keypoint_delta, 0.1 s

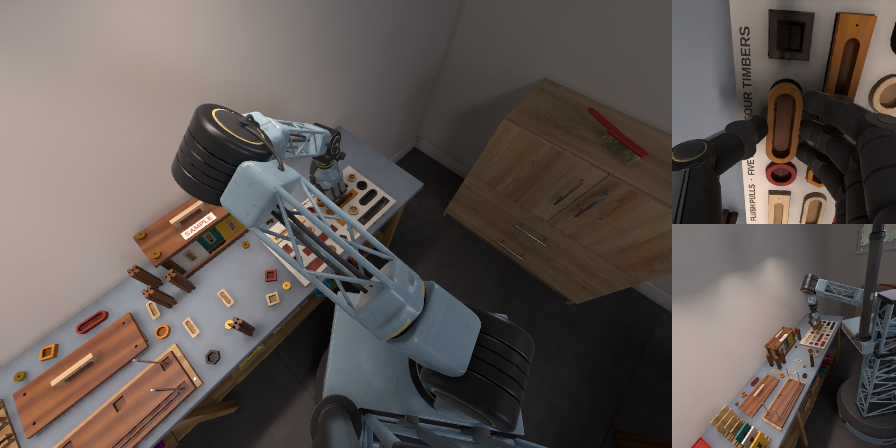R -37 892 627, 0 100 0, 71 0 -70, 29, tips 0 -28 176, 30 25 178, 0 25 178, -30 23 178. Base. Camera 1723, 0 87 49, 100 0 0

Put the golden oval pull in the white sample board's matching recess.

R503506500510501489489500511t500510497i500496499m500495499r500494499 B500500500
